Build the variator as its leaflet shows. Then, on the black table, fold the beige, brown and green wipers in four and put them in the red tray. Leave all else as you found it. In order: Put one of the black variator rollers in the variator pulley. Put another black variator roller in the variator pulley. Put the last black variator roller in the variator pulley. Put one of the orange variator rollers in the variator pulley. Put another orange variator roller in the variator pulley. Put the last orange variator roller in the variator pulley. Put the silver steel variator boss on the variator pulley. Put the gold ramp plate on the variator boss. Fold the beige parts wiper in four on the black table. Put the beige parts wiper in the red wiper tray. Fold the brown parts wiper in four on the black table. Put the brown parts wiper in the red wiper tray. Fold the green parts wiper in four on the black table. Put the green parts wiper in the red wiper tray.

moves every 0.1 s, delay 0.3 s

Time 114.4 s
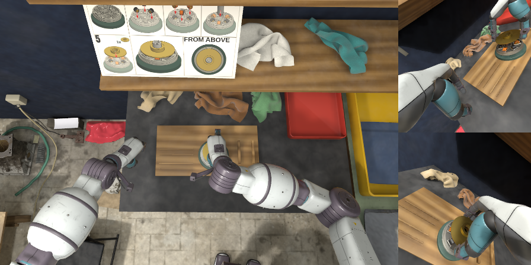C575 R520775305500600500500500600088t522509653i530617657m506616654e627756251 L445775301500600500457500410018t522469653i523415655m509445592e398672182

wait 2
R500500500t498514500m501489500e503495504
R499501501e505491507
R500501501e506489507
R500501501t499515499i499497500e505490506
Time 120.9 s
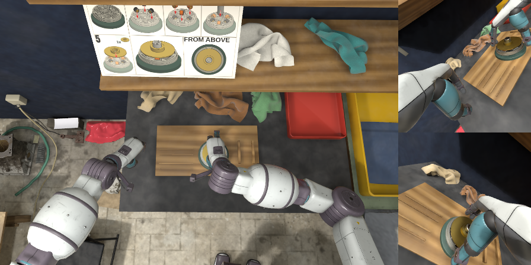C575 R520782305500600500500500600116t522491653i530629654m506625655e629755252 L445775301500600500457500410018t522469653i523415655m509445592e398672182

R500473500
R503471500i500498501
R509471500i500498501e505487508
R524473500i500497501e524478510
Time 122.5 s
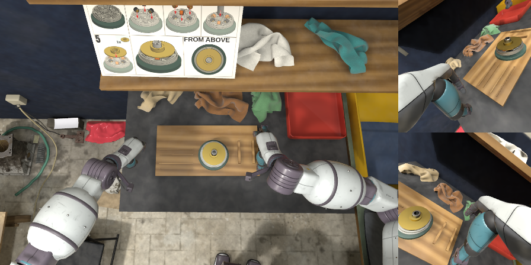C575 R564758303500600501500499600114t522491653i530625655m506625655e670736252 L445775301500600500457500410018t522469653i523415655m509445592e398672182

R531499497
R518499498
R510500499
hold
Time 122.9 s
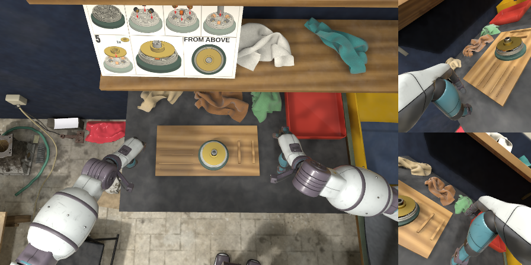C575 R581757302500600500500500600114t522491653i530625655m506625655e686735242 L446775301500600500457500410018t522469653i523415655m509445592e398672182

hold
hold
Lt499501500i500498500m500500501
Lt499510502i500488502m499502512
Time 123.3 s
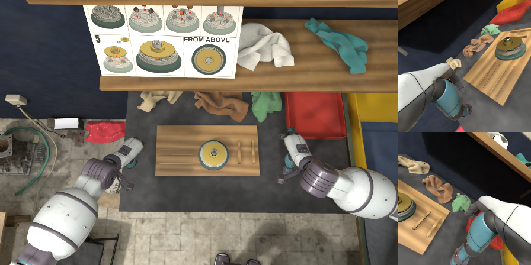C575 R585757301500600500500500600114t522491653i530625655m506625655e691735239 L445775301500600500457500410018t522469653i523415655m509445592e398672182

Lt499526502i500472501m498486539
Lt500534500i504467500m496450557
Lt501533497i503470497m498433548
Lt501521497i507482497m499446522
Lt500512498i505491498m500472503
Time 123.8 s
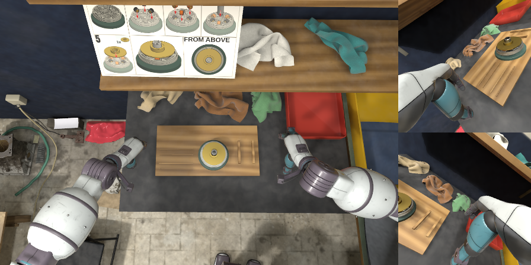C575 R585757301500600500500500600114t522491653i530625655m506625655e691735239 L445775301500600500457500410060t521491655i523389657m507433632e398672182

Lm500484499
hold
B500502503
B500507511
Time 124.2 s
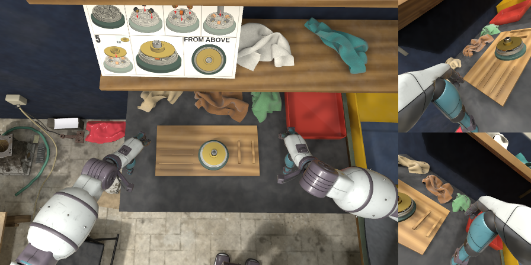C575 R585757301500600500500500600114t522491653i530625655m506625655e691735239 L445775301500600500457500410117t521513652i530372654m506378654e398672182

B500514522
B499522534
B499528544
R497500500 B498533552
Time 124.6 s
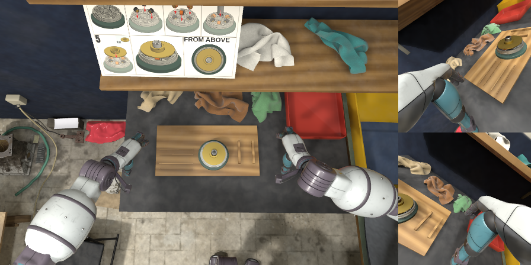C575 R582757302500600500498500600114t522491653i530625655m506625655e689735240 L442774299500600500458500409119t521514652i530371654m505370654e397672180

B498535556
B498536556
B499534553
B499530547
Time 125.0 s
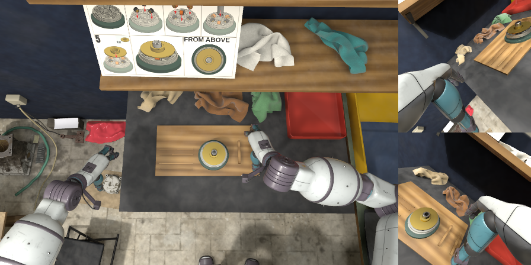C575 R550757304500600500486500599114t522491653i530625655m506625655e667735255 L411775284500600500470500405119t521514652i530371654m505370654e384672162

B499524539
B499518529
B500511517
hold
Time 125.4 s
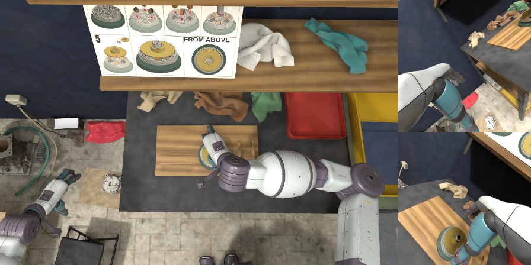C575 R514757302500600500472500596114t522491653i530625655m506625655e636735271 L380775262500600500484500401119t521514652i530371654m505370654e370672136

hold
hold
hold
hold
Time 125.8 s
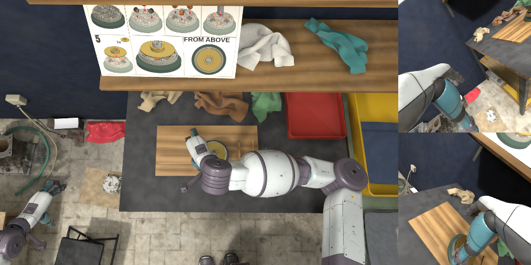C575 R503757300500600500468500595114t522491653i530625655m506625655e624735275 L371775254500600501488501401119t521514652i530371654m505370654e366672126

hold
hold
hold
hold
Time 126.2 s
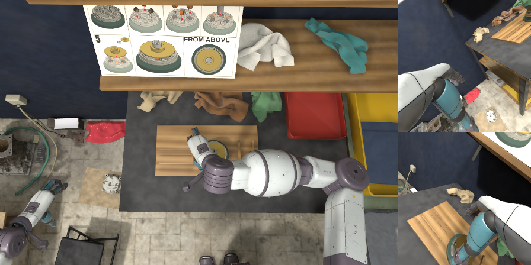C575 R504757300500600500468500595114t522491653i530625655m506625655e624735275 L372775254500600500488500401119t521514652i530371654m505370654e366672126

R498501505t500505501i500498500m500498500 L505500508500502500500t500493501i500503501m500504500
R495501510t500508501i500494500m500494500 L510501517500504500500t500489501i500507501m500507500
R491503517t500511500i500491500m500491500 L517503529500507500500t500487501i500510501m500510500
R489504523500501500500t500510500i500490500m500489500 L521503537500509500500t500489500i500510500m500511500
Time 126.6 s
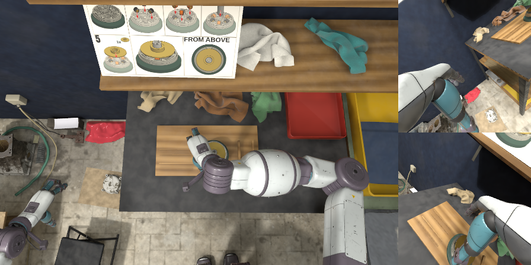C575 R504757300500600500468500595114t522491653i530625655m506625655e624735275 L372775255500600500488500401119t521514652i530371654m505370654e366672126

R489505525t499509500i500490500m500489500 L524503541500510500500t500489500i500509499m500511500
R489505524t499509500i500490500m500489500 L524502541500510500500t500489500i500510500m500511500
R489505523t500510500i500490500m500489500e490498504 L524503540500509500500t500489500i500510500m500511500
R489506523501501501500t500509500i500490500m500489500e489497504 L524502540500509500500t500489500i500511500m500511500
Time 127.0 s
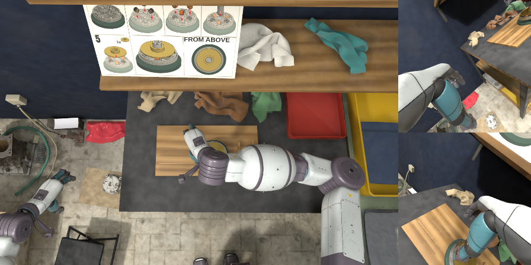C575 R500759309500600500468501595088t522504654i530612655m506613655e620735276 L380776269500600500476500403092t522497653i530384655m506384654e363682138

R489506523t500509500i500490500m500489500 L524502541500510500500t500489500i500511500m500511500
R489508523t500508500i500489500m500489500 L524502541501510500500t500490500i500511500m500511500
R489508523500501500500t500509500i500489500m500489500 L525503541501510500500t500491500i500511500m500511500
R489508522t500509500i500494500m500494500 L525503540501510500500t500492500i500511500m500511500
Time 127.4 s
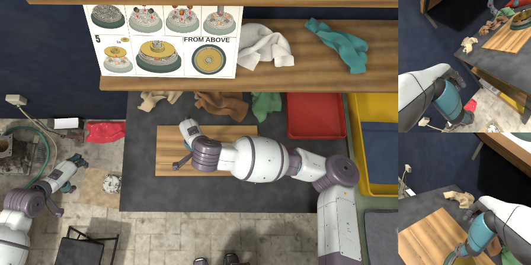C575 R496761317500600500469500595067t521514654i530601655m506601655e617734278 L389776283500600500465500406069t522485653i530396655m506396654e361691150

R489507522t500509500i500494500m500495500 L524502540500510500500t500502500i500501500m501500500
R490509522t500501499i500496499m500498499 L524503540500509500500t500497500i500503500m500501500e509521545
R490509522501501501500t501506499i500492499m500495499 L524502541500509501500t500501500i500502500m500502500e511518546
R490511521t500502500i500499500m500499500 L524502541500510501500t500496500i500505500
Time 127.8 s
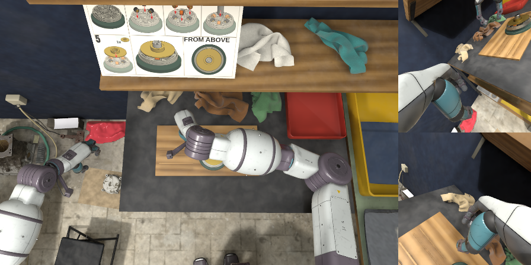C575 R492764326500600499470501595045t521525654i530590655m506590655e611735279 L398778299500600500452500412044t521474653i530409655m506409654e362703166

R489511521t500504500i500498500m500499500e487499503 L525502541501510500500t500496500m500505500
R490512520501501500500t499500500i500503500m500501500e487499503 L525503540501510500500i500503500m500501500
R490512521t500499500e487500502 L524503540500509500500t500499500i500501500m500501500
R490513520t500499500e486502501 L524502540500509501500t500499500i500501500
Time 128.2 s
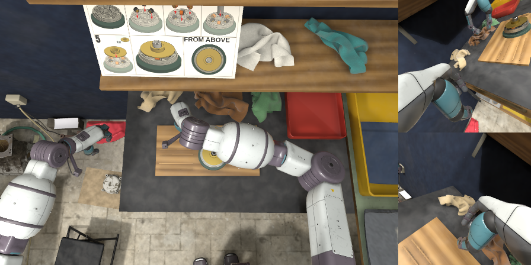C575 R487768335500600499471501596036t522530653i530585655m506586654e606735280 L408778316500600499440500420042t521474653i530412655m506411654e367711185

R490514521500501501500e486502501 L524503541500510501500m500501500
R490515520 L525503541501510500500
R489515520501501500500 L525502541501510500500i500499500
R491515519501501500500 L523502538501509501500
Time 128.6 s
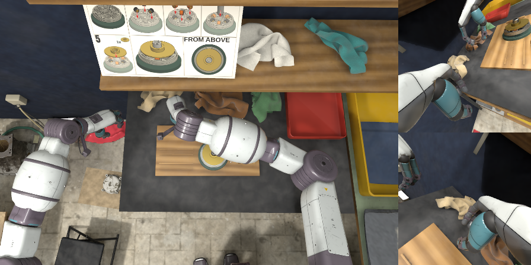C575 R483773343500600500472500596037t521529653i530587654m506587654e600735281 L417779332500600500430500428038t522472653i530414655m506412654e375718204

R492512515 L519502532500507501500
R495510511 L514502524500505501500
R496506506 L509501514500504500500e513498517
R498503503 L505499507
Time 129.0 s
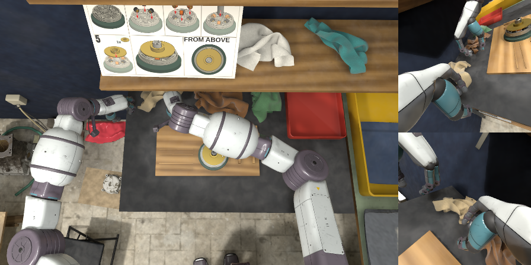C575 R479779351500600499473501596037t521529653i530587654m506587654e593736281 L427781348500600500421500439038t522471653i530413655m506413654e387722222

L501499503
hold
R500500500
hold
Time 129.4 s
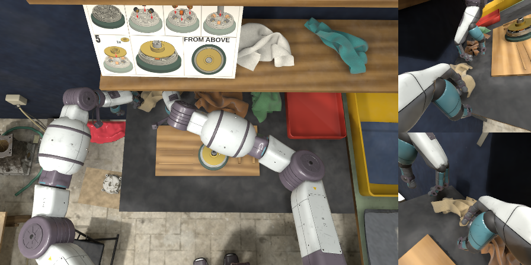C575 R478781354500600500473500596037t521529653i530587654m506587654e591737281 L430781353500600499418500442038t522471653i530413655m506413654e393722231

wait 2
R499501508500503500500
R498502518500506500500
R497504528500508500500
R496506532500510500500e475492503
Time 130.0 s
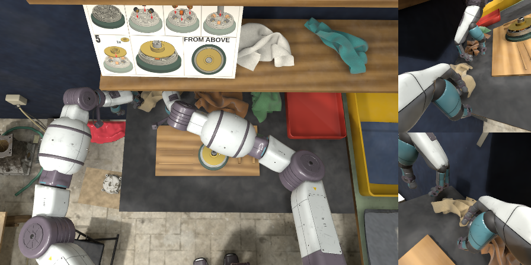C575 R478781354500600500474500596037t521529653i530587654m506587654e591737281 L430781354500600500418500442038t522471653i530413655m506413654e393722231

R497508531501511500500e474492503
R497509527501510500500
R498514522501507500500
R498517518501504500500
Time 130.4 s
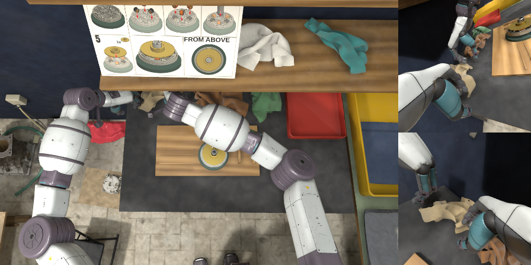C575 R476783366500600499487501599037t521529653i530587654m506587654e581734282 L430781354500600500418500442038t522471653i530413655m506413654e393721231

R499519511
R500519505
R500516501
R500514500
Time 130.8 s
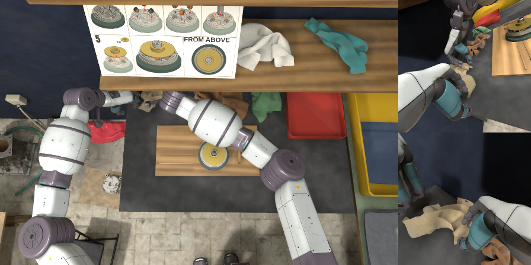C575 R476788373500600499494501600037t521529653i530587654m506587654e574734282 L430781354500600500418500442038t522471653i530413655m506413654e393722231

R500511500
R500509500
R500506500
R500507500
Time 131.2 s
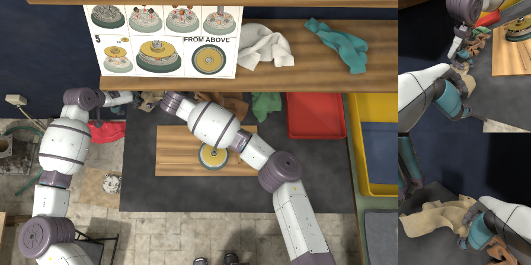C575 R476795374500600500494500600037t521529653i530587654m506587654e572736280 L430781354500600500418500442038t522471653i530413655m506413654e393722231

hold
Ri501501501
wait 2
R500505500
R500503500t500502500i501499500m500499500
R500502500t500505500i500495500m500496500
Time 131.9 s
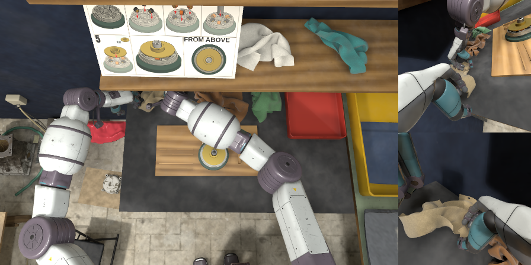C575 R476795374499600501494499600037t521529653i530586654m506587654e572737280 L431781353500600500418500442038t522471653i530413655m506413654e393722231

hold
Rt500505500i500495500m500496500
Rt500504500i500494500m500496500
Rt500504500i500494500m500496500
Rt500504500i500493499m500496500
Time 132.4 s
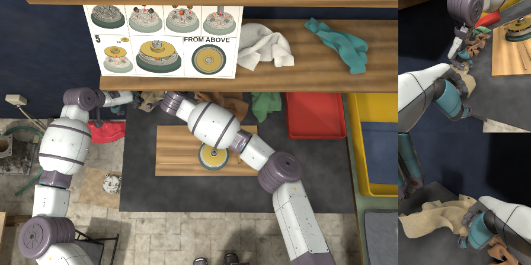C575 R476795374499600501494499600031t522533653i530584655m506584654e572737280 L430781354500600500418500442038t522471653i530413655m506413654e393722231

Rt500504500i500492499m500496500
Rt500504500i500498499m500496500
Rt500504500m500496500
Rt500504500m500496500
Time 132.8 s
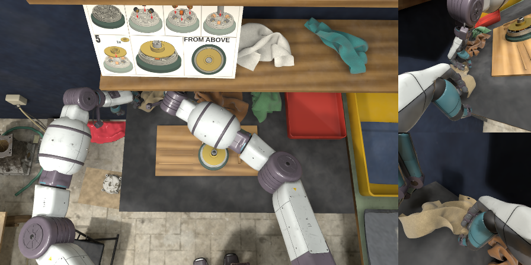C575 R476795374499600501494499600022t522537653i530580655m506579654e572737280 L430781354500600500418500442038t522471653i530413655m506413654e393722231

Rt500504500m500496500
Rt500505500m500496500
Rt500505500i500501500m500496500
Rt500506499m500495500
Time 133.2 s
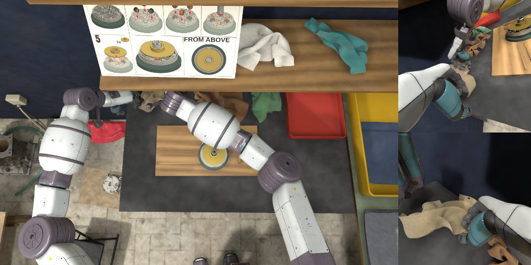C575 R476795374499600500494500600015t522541653i530578654m506574654e572737280 L430781353500600500418500442038t522471653i530413655m506413654e393722231

Rt500507499m500495500
Rt500507499m500495500
Rm500495500
Rt500506500m500495500
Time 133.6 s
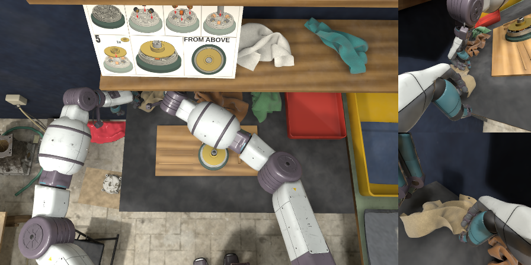C575 R476795374500600500494500600011t522543654i530579654m506570654e572737280 L430781353500600500418500442038t522471653i530413655m506413654e393722231

Rt500506499m500494499
Rt499506499m500499499
Rt500507498i500497500m500496498
Rt500513495i500493498m500494497
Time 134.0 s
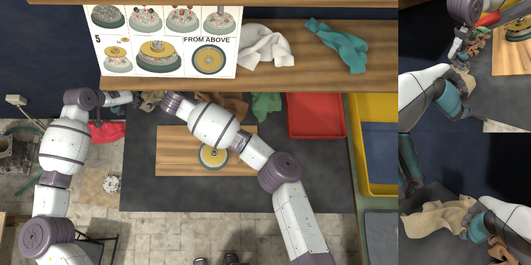C575 R476795374499600500494500600004t522548654i530579654m506565655e572737280 L430781353500600500418500442038t522471653i530413655m506413654e393722231

R501503500t501519493i500489497m501492496
Rt501519493i500489497m501491496
hold
hold
